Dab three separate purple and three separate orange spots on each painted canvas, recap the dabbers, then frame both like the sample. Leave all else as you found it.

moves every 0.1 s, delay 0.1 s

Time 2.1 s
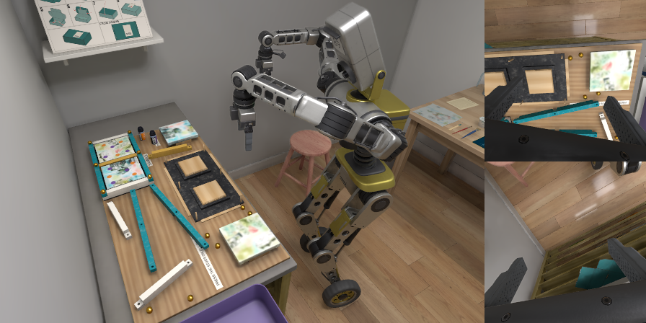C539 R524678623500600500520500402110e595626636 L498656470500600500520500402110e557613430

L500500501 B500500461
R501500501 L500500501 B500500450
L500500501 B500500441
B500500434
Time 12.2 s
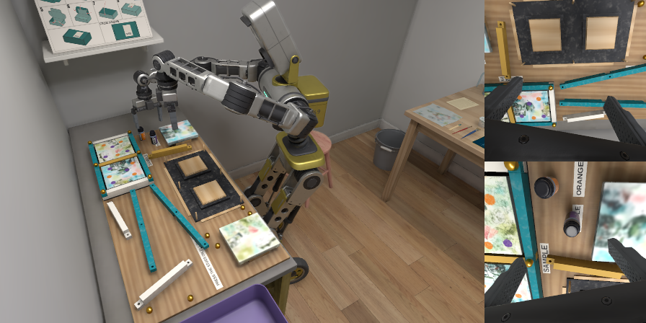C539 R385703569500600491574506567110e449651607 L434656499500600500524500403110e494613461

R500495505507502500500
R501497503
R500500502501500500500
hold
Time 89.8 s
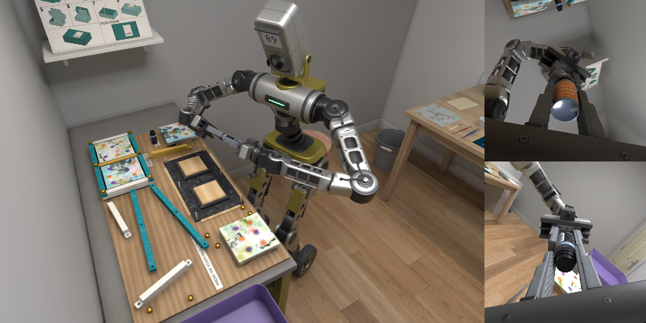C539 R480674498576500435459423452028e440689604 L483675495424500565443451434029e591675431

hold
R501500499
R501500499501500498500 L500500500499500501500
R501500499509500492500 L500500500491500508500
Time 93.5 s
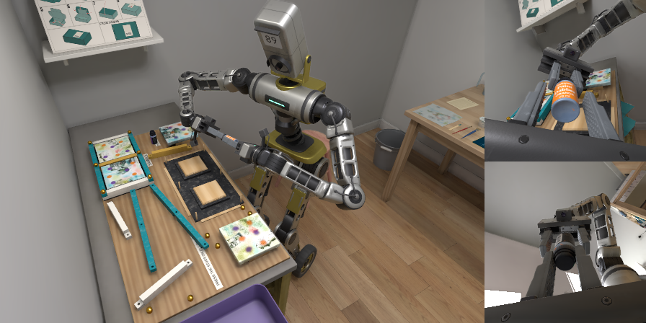C539 R480674497575500434547570554027e432668605 L484674494424500565553558562050e591702446

R488500511500500501500 L516500486
R481501515501500502500 L522500481
R474505521504500505500 L525500478
R467509525506500509500 L524500479
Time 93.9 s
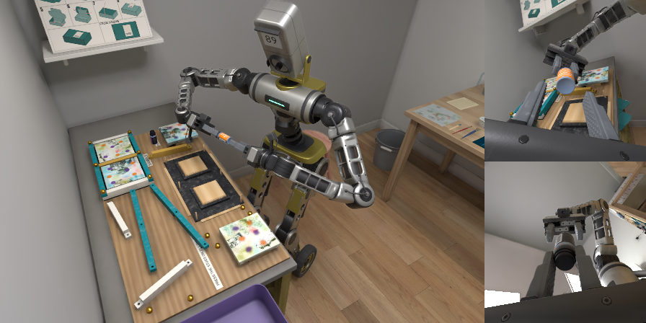C539 R472675504575505434544570556027e434662612 L493674487424501565553558562050e602700447

R461512529509499513500 L518500485
R458515531511499515500 L511500491
R456516532512499516500 L505500496
R455515532512499517500
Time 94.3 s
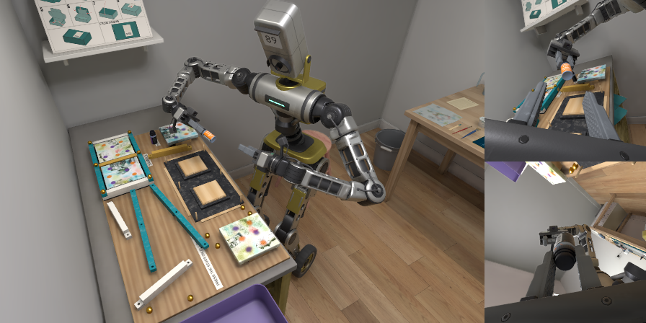C539 R454681517572531437529569567027e438655619 L499674482424501565553558562050e608699449

R455515533512499517500
R455515533512499516500 L499500500
R454516533512499516500
R454515533512499516500
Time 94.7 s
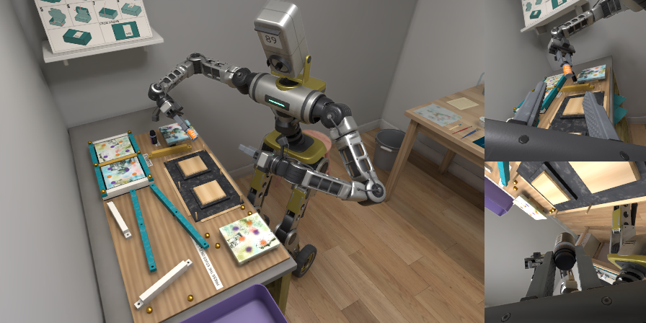C539 R434688532561558446511561578027e440652621 L498674482424500565553558562050e608699448

R454515533512499516500
R454515533513498517500
R454515534513498517500
R453514534512498516500
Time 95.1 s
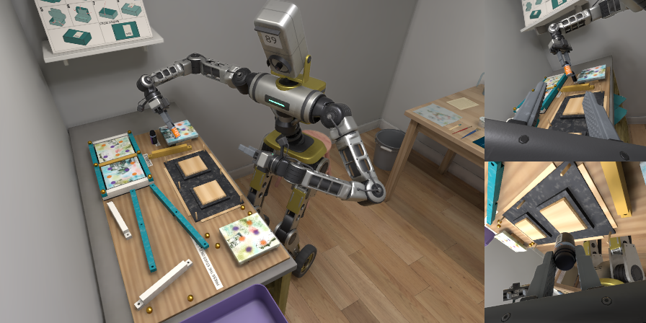C539 R414694547545580460496546589027e439653620 L498674482424500565553558562050e608699449

R453513534513498516500
R452513533513498516500
R452513534513498516500
R452513534513498516500
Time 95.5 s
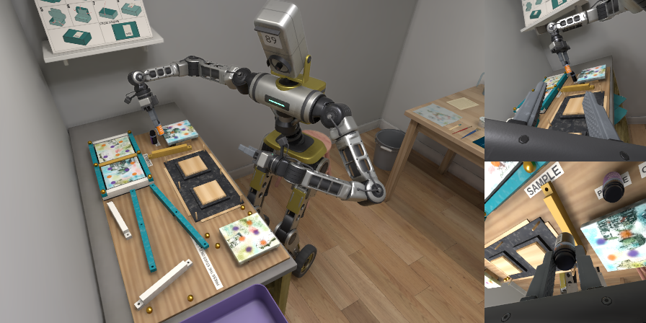C539 R393700562525594477485527595027e437655617 L498674482424500565553558562050e608699449

R452512534513498516500e494503492
R454513533513497516500e493503490
R460517528512497514500e494504491
R468523522509498511500
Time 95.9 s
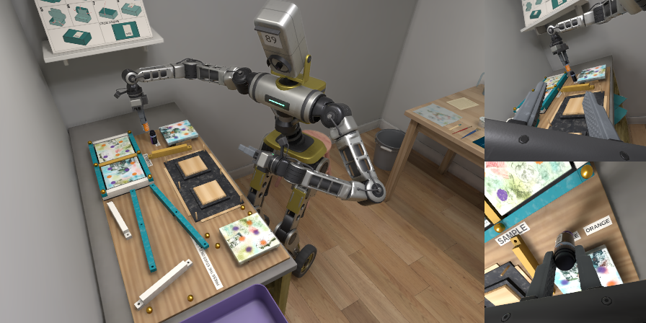C539 R374706576505600496479505598027e434657613 L498674482424500565553558562050e608699449

R480529513505499507500
R491533505
R497528500501500501500
R499520499
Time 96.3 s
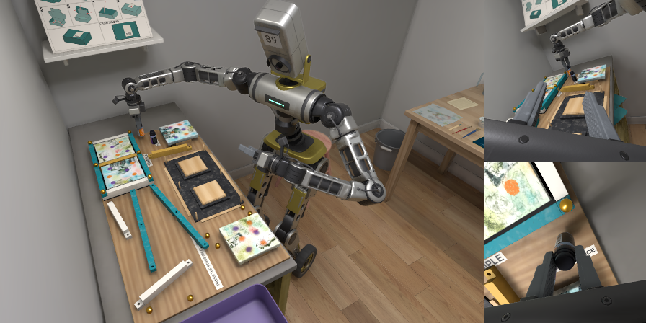C539 R368718579499600501478499598027e433660611 L498674482424501565553558562050e608699449

R500513500
R500507500
hold
hold
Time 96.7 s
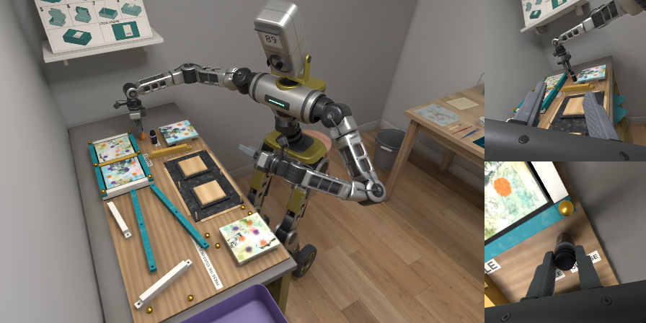C539 R368722579498600501478499598027e433660611 L498674482424500565553558562050e608699449

hold
R500501499500500500517
hold
hold
hold
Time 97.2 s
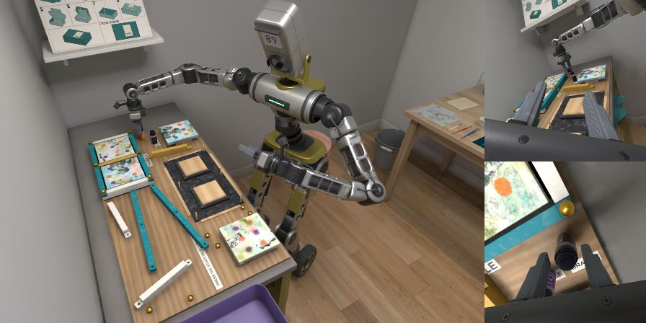C539 R368722579498600501478499598044e433660611 L498674482424500565553558562050e608699449

hold
hold
R500493500 L500501498502500497516
R501486500500499501500 L501503495503500494500
R505479495500497501500 L502506491505500489500
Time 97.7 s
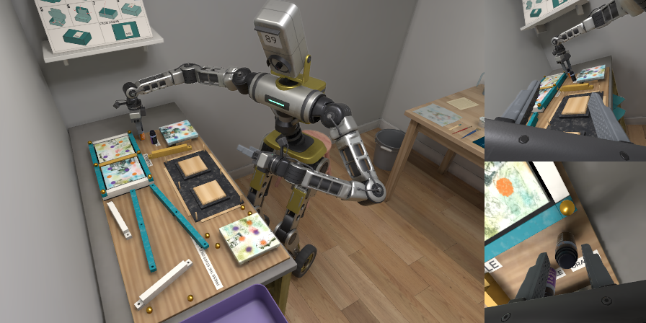C539 R368719579498600501477499597044e434660611 L498675481424502565556554563066e608698448

R511476488500495500522 L502508487507499484500
R520482476500491499500 L502510482509498478500
R530492466500487499500 L503512479511497474500
R535498460500485499500 L503514478512495473500
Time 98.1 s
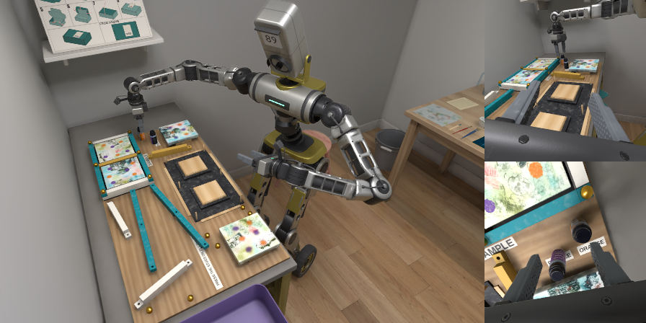C539 R377711569498600501464499593066e435657614 L500679474426517565567525570066e610689443

R536500459500485499500 L503514478512493472500
R537501458500484499500 L503513477512492472500
R537501458500484499500 L504513477512491473500
R537500458500484499500 L504514477511489473500
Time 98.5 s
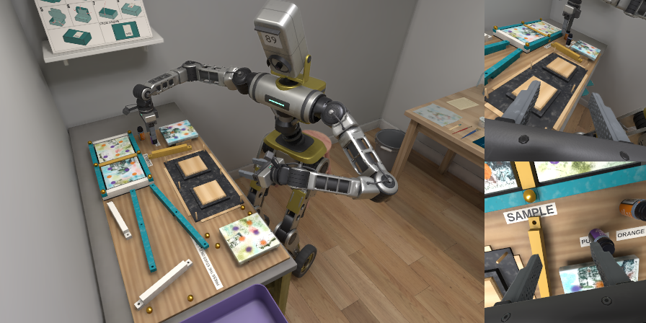C539 R393712551498600501443498582066e434659611 L501685464429535561560484579066e610681439

R537499458500484500500 L503514477511488473500
R537500458500484500500e490508478 L504513477510487473500
R537500458500484499500 L504513477510486474500
R537500458500484499500 L504513477509484475500
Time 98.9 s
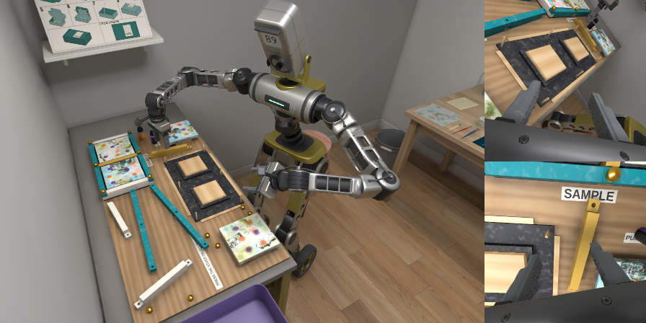C539 R410711533498600501425498566066e430663602 L503691453436553555530451582066e608676436

R537501458500484499500 L504513477508483475500
R536500458500484499500 L504513477508482475500
R536500458500484499500 L504513477508481476500
R537500458500484500500 L505513477507480477500
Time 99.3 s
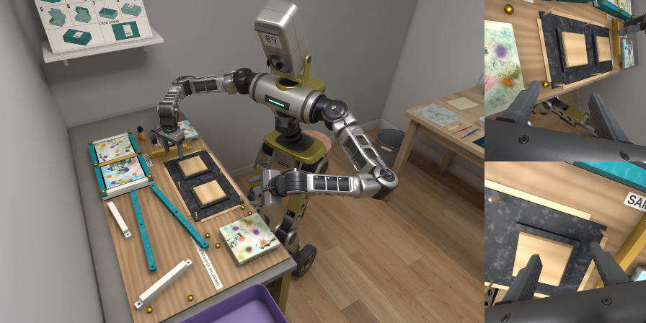C539 R426711514499600501411499545066e426669585 L505697443445569547487437577066e604672433

R537500459500484500500 L505513476505479478500
R537500459500484499500e501504454 L505513476504478478500
R537500458499484499500e502496455 L504512477504477479500
R537500458499483499500e505495454 L504512477503476480500
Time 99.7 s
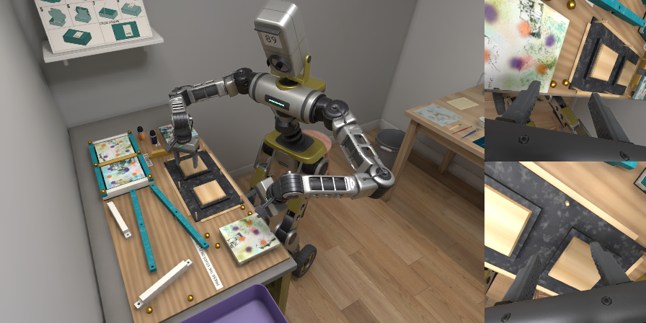C539 R443711496499600501402499522066e426671564 L507703433457582537443444560066e600669431

R537500458500483500500e510498452 L505512476502475481500
R537500458500484500500 L505512476502475482500
R537500458499484500500 L505512476501475482500
R536500458499484499500 L505512476499474483500
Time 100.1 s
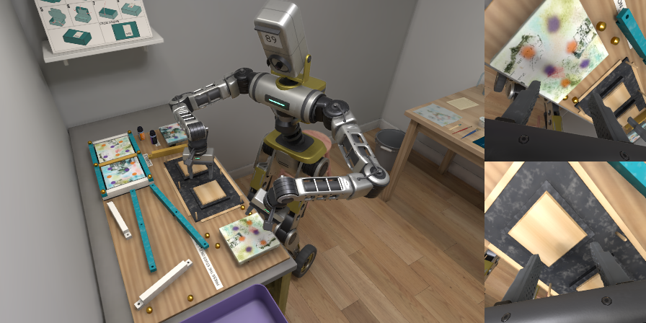C539 R460711478499600501400499496066e433670543 L510708422470592525412463530066e594667430

R536500459500484499500 L505511476498473484500
R537500458500484500500 L506511476498473485500
R537500458499484500500 L506511476497472486500
R537500458499484500500 L505511477495472487500
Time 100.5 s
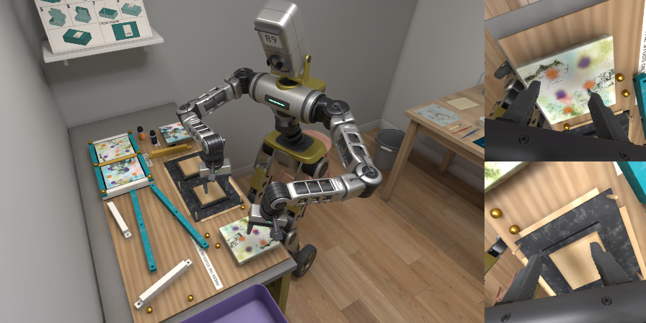C539 R476711459499600501404500472066e446668523 L512713412485598513401486491066e588666429

R536501460499485500500 L504510478494474488500
R530506465499487499500 L504509480495477490500
R523512473499490499500 L503507484495481493500
R513514485499494500500 L503504489496487495500
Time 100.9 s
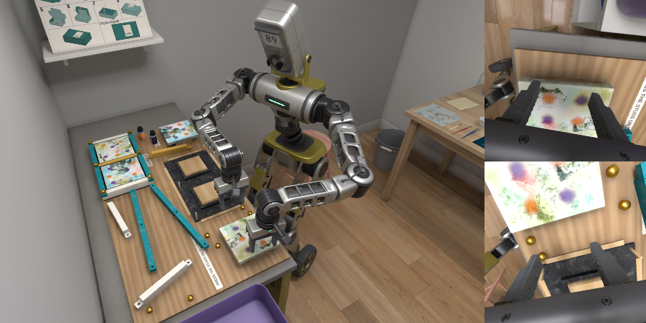C539 R490714444500600501412500453066e462665511 L514717403497600502409498458066e583665428

R505512494 L502502494497493497500
R501507499 L500501497499497499500
R500503500
L500500500500500500500
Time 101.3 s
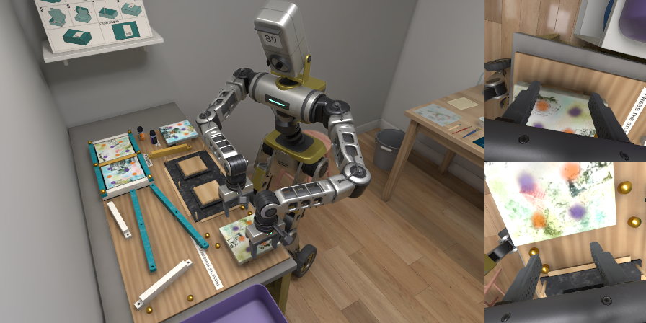C539 R491717443499600500412500452066e464666510 L514718401500600500413500452066e581665428

hold
hold
R500503500 L500504500
R500508500 L499508501
R499515501500500499500 L498515501
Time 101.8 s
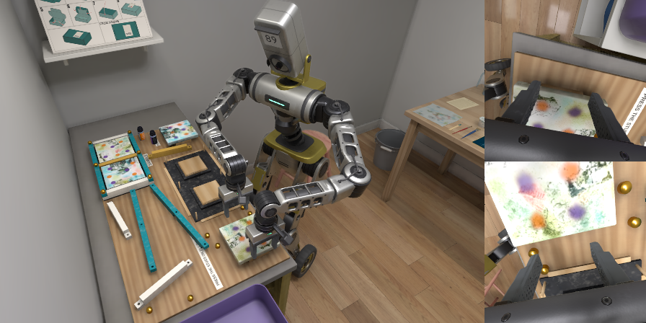C539 R491719443500600500412500452066e464667510 L514719401500600500413500452066e581666428

R499520501 L498520500500501500500
R499521500 L499522500
R501519500 L500520501
R502513498 L500513502
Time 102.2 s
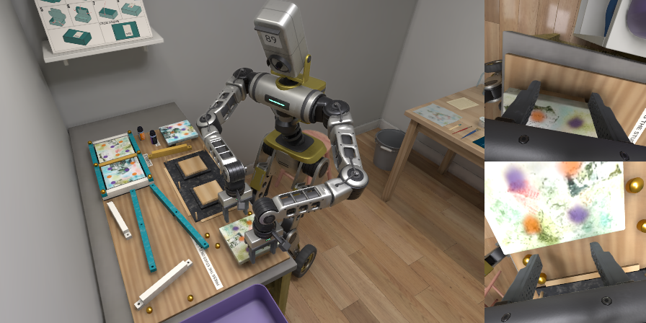C539 R491727443500600500412500452066e465671511 L514727401500600500412500452066e580669429

R501507497 L499507503
R502503496 L497503504
R503501495 L496501505
R503500495 L497500505
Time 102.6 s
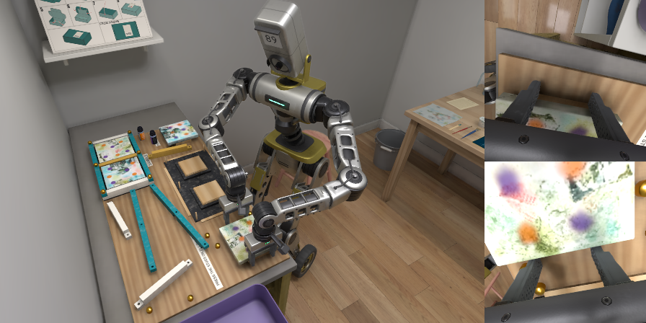C539 R492730442500600500412500452066e468672509 L513730403500600500412500452066e580670429

R502500496500500500500
L497500505
hold
hold
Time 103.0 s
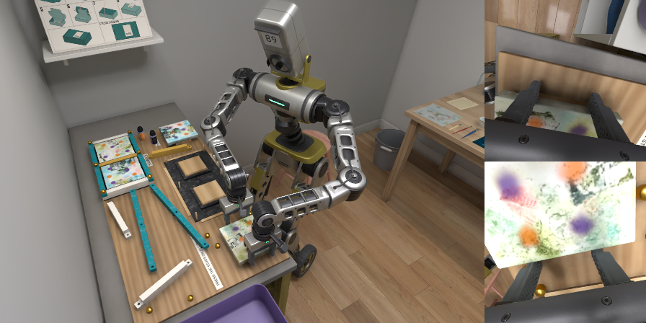C539 R492730441500600501413501452066e468672509 L513730403501600499412500452066e580670429

R502495496 L497495505
R502489496 L497490505
R503480497 L497481505
R503473497 L497474506
R502470497 L497471505e500485497
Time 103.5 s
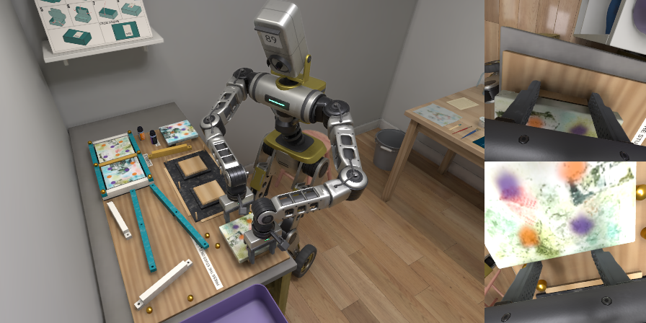C539 R492724441500600501412500452066e467668508 L513724403501600499412500452066e581668429

R502471496 L497473505
R502477496 L497479505
R503484497 L497486505
R503492497 L497493506
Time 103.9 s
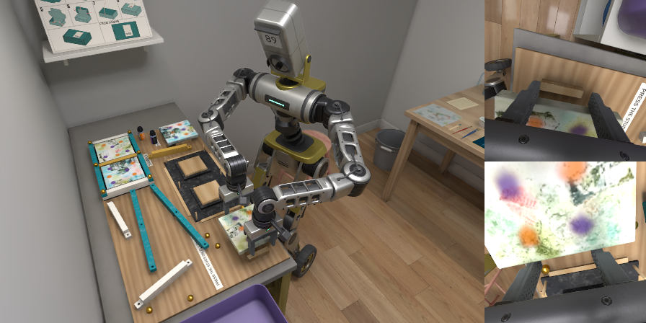C539 R492714441500600501413500452066e467664508 L513714403501600498413500451066e581663428

R502496497
hold
hold
hold
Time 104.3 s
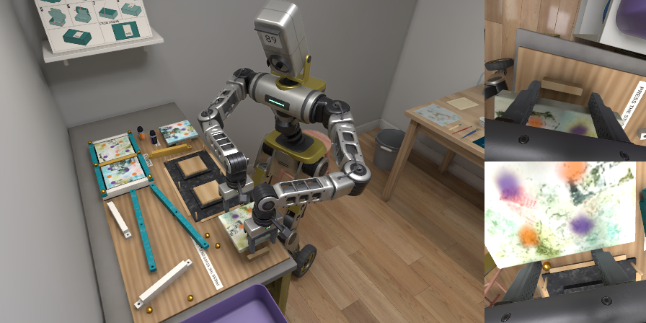C539 R492713441500600501413500451066e466663508 L513713403501600499413500451066e581663428

B500500498
B500500496
B500500494
B500500491
B500500489
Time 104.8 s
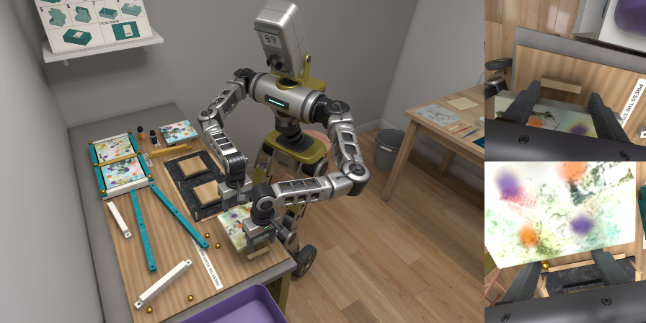C539 R490713442500600501412500453066e466663509 L511713403501600499412500453066e579663427

B500500487
B500500486
B500500484
B500500484
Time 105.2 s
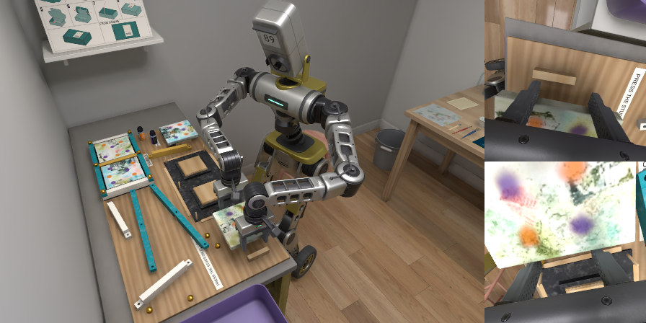C539 R486713445500600501410501456066e464663513 L505713405501600499410500456066e573663426

B500500484
B500500484
B500500484
B500500485
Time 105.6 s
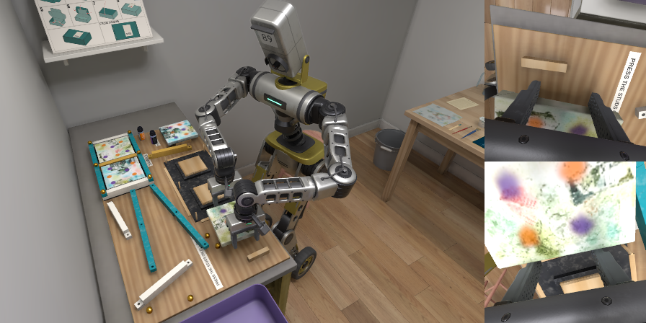C539 R481713448500600501408501461066e463663517 L498713407500600499408500461066e567663425

B500500487
R502499496 B500500489
B500500491
B500500494
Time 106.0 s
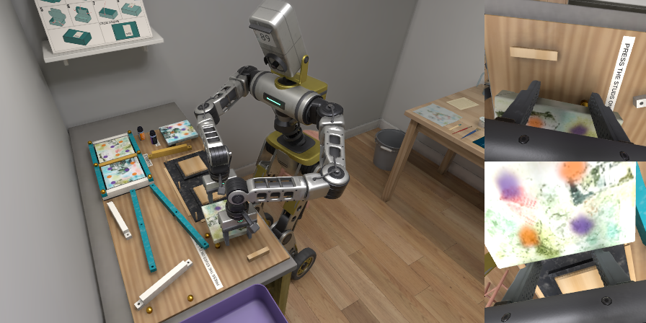C539 R477713451500600501407501464066e462663520 L493713409500600499407500464066e563663424

B500500497
hold
B500500498
B500500495
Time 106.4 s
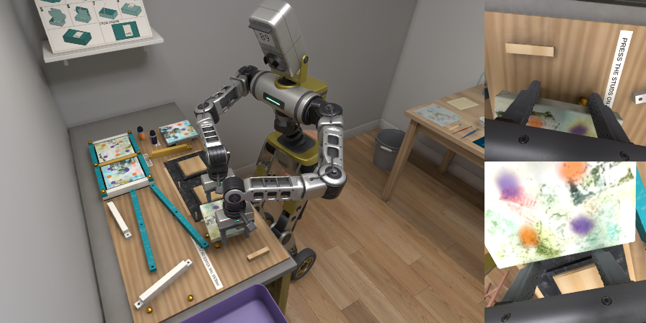C539 R476713451500600501406500465066e461663521 L491713410500600499406500465066e562663424

B500500493
B500500491
B500500489
B500500487
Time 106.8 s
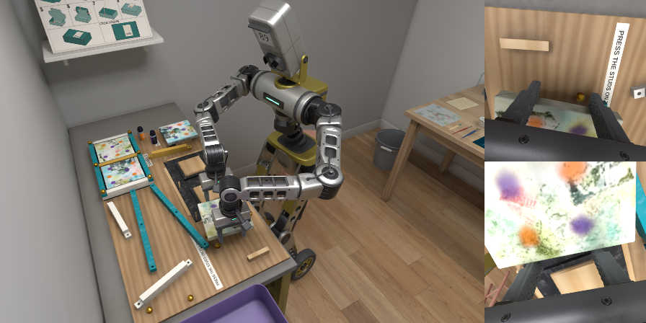C539 R474713453500600501405500468066e461663523 L488713411500600499405500468066e559663424

B500500485
B500500484
B500500484
B500500484
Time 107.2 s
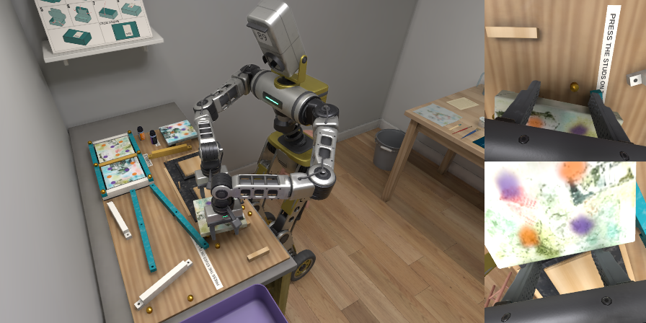C539 R470713456500600501404501472066e460663526 L482713414500600498404500472066e554663424

B500500484
B500500484
B500500486
B500500488
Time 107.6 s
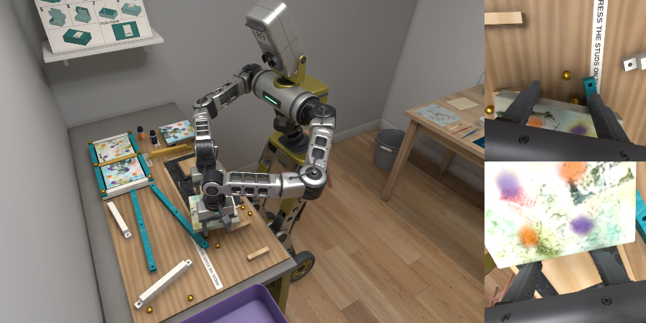C539 R465713461500600501403501477066e459663532 L475713418500600498403500477066e547663423

B500500489
B500500491
B500500494
hold
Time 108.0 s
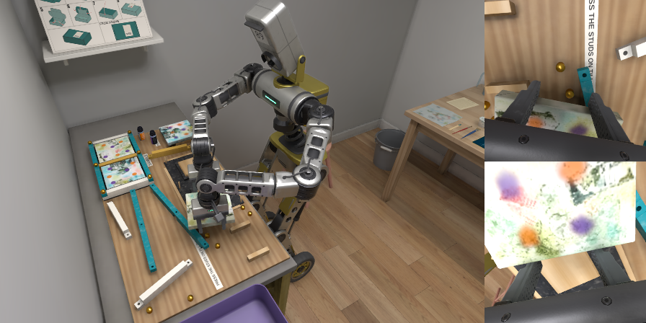C539 R463713463500600501402501480066e458663534 L471713420500600498402500480066e543663424

B500500499
B500500498
B500500495
B500500492
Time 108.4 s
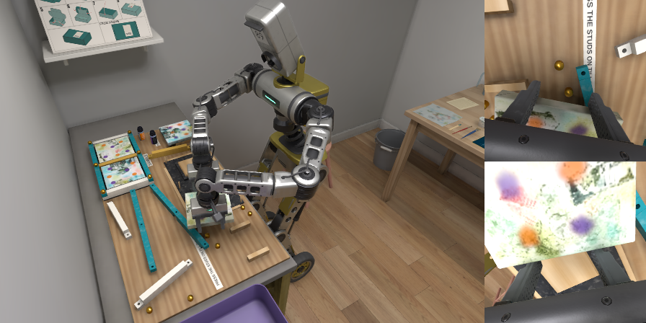C539 R462713464500600501402500480066e458663535 L471713420500600498402500480066e543663424

B500500490
B500500488
B500500486
B500500485
